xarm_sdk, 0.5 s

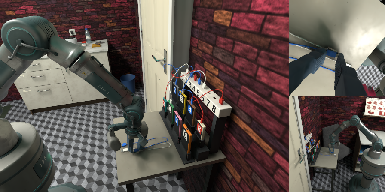R 581 -81 765, -11 15 -98, -98 -16 9, 26. Base. Camera 559 -602 1360, 15 84 -52, 97 -22 -6
arm.set_servo_cartesian([581.2, -80.7, 764.7, 175.0, 9.3, -81.6])
arm.set_gripper_position(241)
base.move(0.0, 0.0, 0.0)

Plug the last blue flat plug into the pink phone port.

arm.set_servo_cartesian([581.5, -79.1, 761.4, 175.0, 8.8, -81.3])
arm.set_gripper_position(317)
base.move(0.0, 0.1, 0.0)
